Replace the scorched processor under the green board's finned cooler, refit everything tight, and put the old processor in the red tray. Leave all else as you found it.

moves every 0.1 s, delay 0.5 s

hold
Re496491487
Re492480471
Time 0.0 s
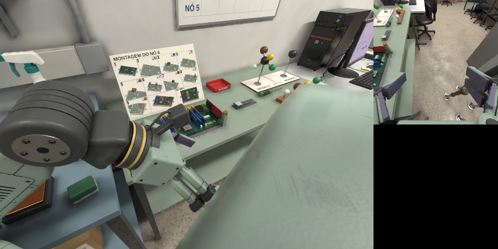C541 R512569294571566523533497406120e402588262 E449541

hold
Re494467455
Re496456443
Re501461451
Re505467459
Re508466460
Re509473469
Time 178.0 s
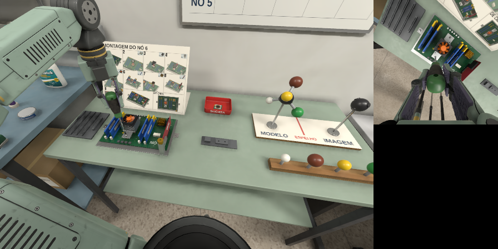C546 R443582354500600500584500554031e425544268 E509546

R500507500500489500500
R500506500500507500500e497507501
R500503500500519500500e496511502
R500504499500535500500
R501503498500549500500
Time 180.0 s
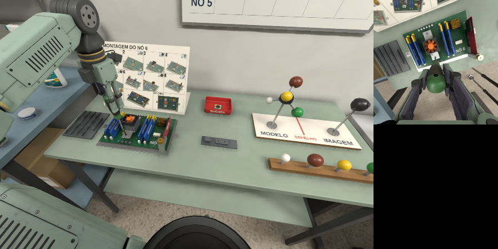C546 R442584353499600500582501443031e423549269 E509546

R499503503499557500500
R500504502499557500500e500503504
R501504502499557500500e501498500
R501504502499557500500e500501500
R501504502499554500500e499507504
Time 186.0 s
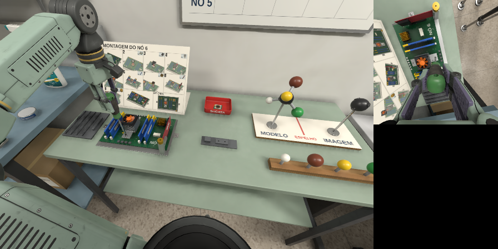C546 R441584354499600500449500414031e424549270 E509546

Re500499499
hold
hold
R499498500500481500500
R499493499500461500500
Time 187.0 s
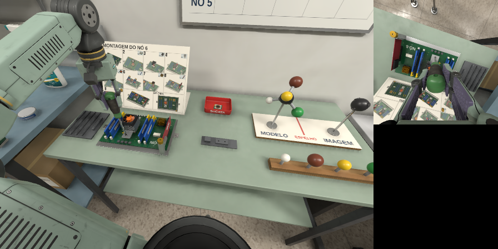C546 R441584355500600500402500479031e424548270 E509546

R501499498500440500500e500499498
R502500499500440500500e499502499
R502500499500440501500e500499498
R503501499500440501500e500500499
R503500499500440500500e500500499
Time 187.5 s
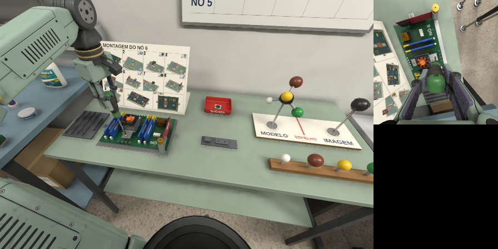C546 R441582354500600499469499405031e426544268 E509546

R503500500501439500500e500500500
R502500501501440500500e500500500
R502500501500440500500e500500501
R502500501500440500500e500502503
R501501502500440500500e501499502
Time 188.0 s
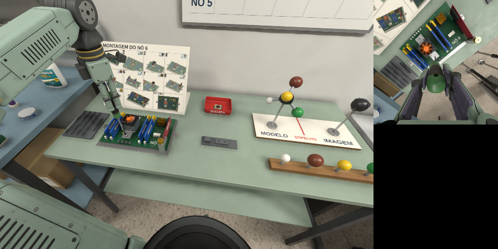C546 R442582353499600499572500430031e425544267 E509546

R501501502500440500500e501500503
R500500502500439500500e501499503
R500500503500440501500e500502502
R499500503500440501500e501499502
R499501502500444500500e501499501
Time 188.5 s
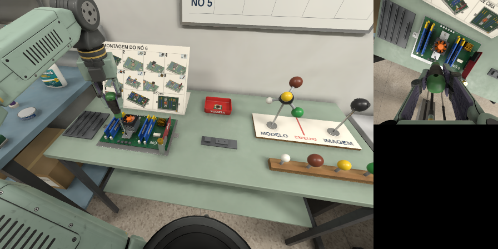C546 R443583353500600500594500535031e425544268 E509546

R500504501500465500500
R500507500500489500500
R500505500500507500500
R500503499500519500500
R501504499500536500500
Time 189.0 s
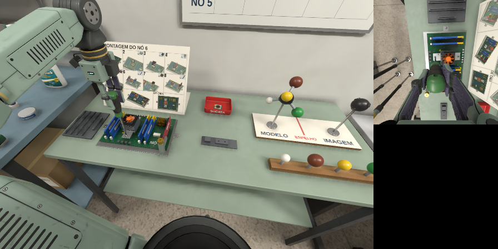C546 R443583355499600499509501600031e426544269 E509546

R501504498500551500500e494517504
R500503498500558499500
R499503498500560499500e497507499
R499503498500560499500
R499504498500559499500e498504498
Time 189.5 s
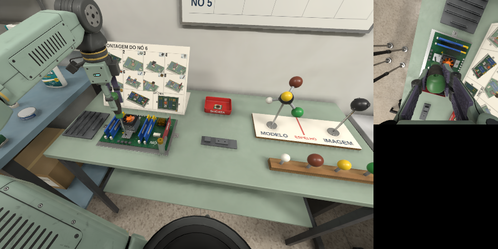C546 R443584355499600499492500600031e426544269 E509546

R499503499499559500500e500498497
R498503499499559499500
R498503499500560499500e499500498
R497503499500560499500e499500497
R498504500500560499500e499500498
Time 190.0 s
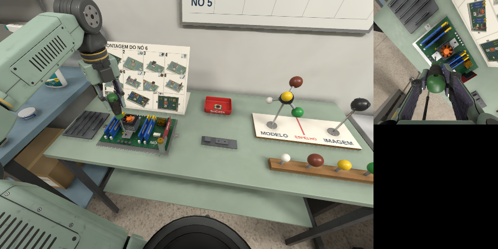C546 R443584354499600500581501559031e424550270 E509546

R498504501499560500500e500499500
R498504501499559500500e499504502
R498504501499560499500e500501501
R498504502499561499500e500502502
R499504502499560500500e499507504
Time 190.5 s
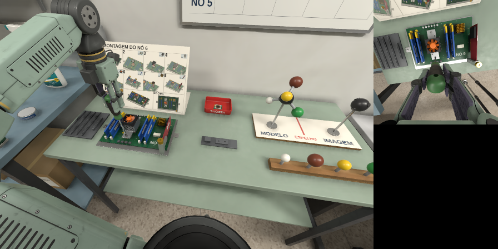C546 R442584353499600500590501457031e423549269 E509546

R500504503499560500500e501500503
R499504502499556500500e500501502
R499504501499538500500e499504502
R500504501e499504500
Re500501500
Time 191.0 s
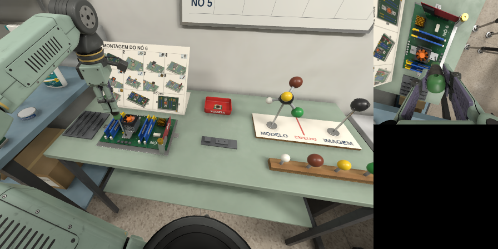C546 R441584354500600500504500400031e423549269 E509546

R500504500500504500500
hold
hold
R500498500499498500500
R500491500499492500500
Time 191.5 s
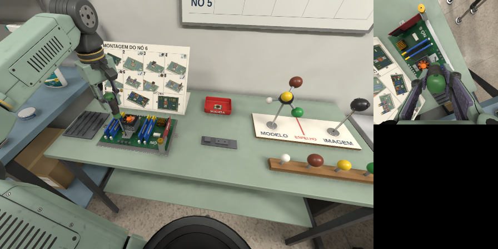C546 R441584354500600500437500423031e424550270 E509546

R500483499500485500500
R501476499501477500500
R501469499500465501500e509481502
R501464500500455500500e508488509
R502471504500449500500e507494512
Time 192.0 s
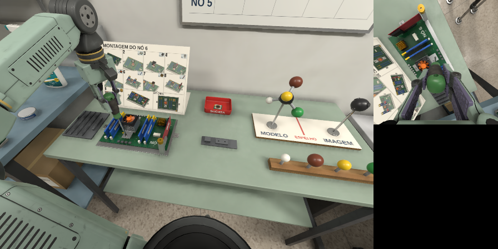C546 R441584354500600500437500422031e424549270 E509546

R502486507500449500500e506495511
R504495511500448501500e506497511
R504499512500449501500e506497511
R504500513500448500500e506497511
R504500513501448500500e506497510
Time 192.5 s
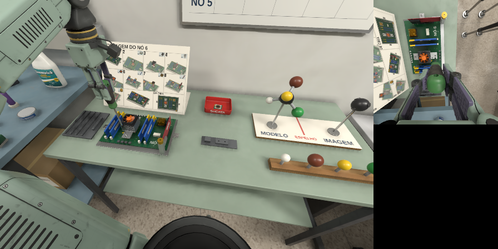C546 R441570354500600500486500401031e427542271 E509546

R504500513501450501500e506498511
R504500514500449501500
R504500514500448500500
R504500514501449500500e508496511
R504499515501449501500e509497512
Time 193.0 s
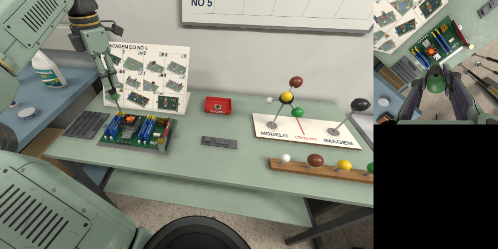C546 R443566360500600499574499433031e431540278 E509546

R504500516500448501500
R503500515500449500500
R502500515501448500500
R501500515501449501500
R501500515501449501500
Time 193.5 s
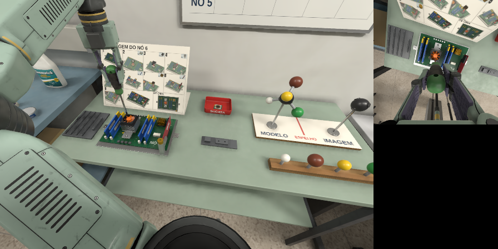C546 R445566367500600499598500521031e435538284 E509546

R501501515501449501500
R501503514500448500500
R500509510500449500500
R499516507501450501500
R498522504501452501500e492510499
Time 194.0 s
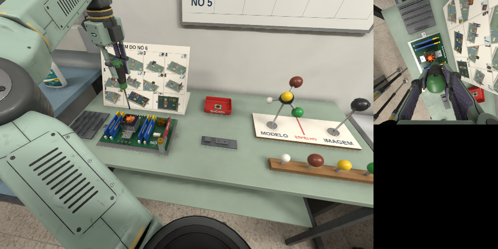C546 R447566375500600499538501593031e442534290 E509546

R498523501500458500500e490512498
R499520500500468499500e492508497
R500512499500480500500
R499505499500491500500
hold
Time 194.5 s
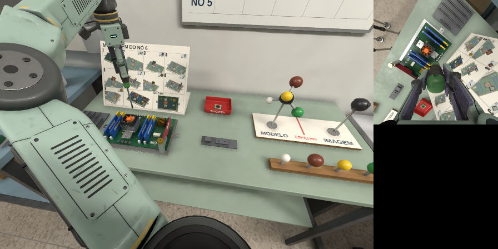C546 R447570382499600500446500584031e446533295 E509546

hold
hold
hold
R501504500
R501509500
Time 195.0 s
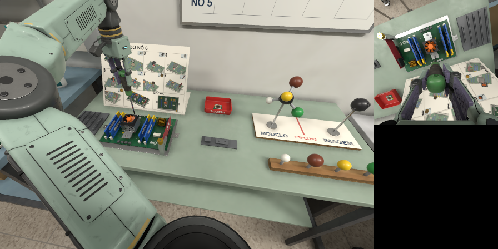C546 R446579382499600499412500548031e443537294 E509546

R501512500
R500511500500501500500
R500507500500508500500
R500503500500519500500
R501503500500535500500
R502503500500548500500
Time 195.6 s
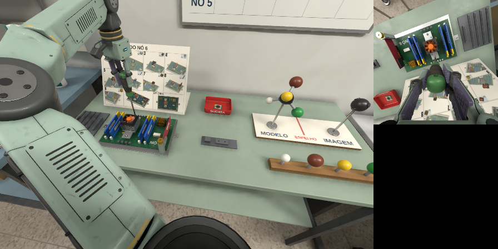C546 R446581382500600499412500548031e442537294 E509546

R502503499500554500500
R502503499500556499500
R501503499499556499500
R501503498500556499500
R500503498500556499500
